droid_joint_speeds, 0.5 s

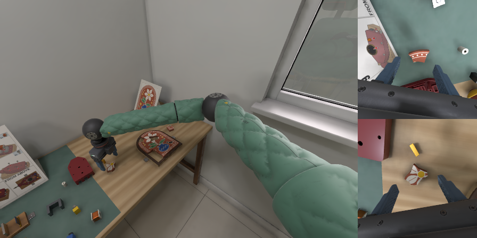R joints 80 4 -98 92 -101 82 27, 651 252 818, 0 0 -100, 89 -46 0, 83. L joints 99 120 -113 111 -100 77 -89, 315 828 822, 0 0 -100, -99 -14 0, 69. Torso joints 656. Base. Camera 143 -6 1429, 78 -14 -61, -17 -99 1

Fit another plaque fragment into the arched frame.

[0.00, 0.00, 0.00, 0.00, 0.00, 0.00, 0.00, 0.25, -0.01, 0.00, -0.01, 0.00, 0.00, -0.01, 0.00, 0.37, 0.000, 0.000, 0.000, 0.000]
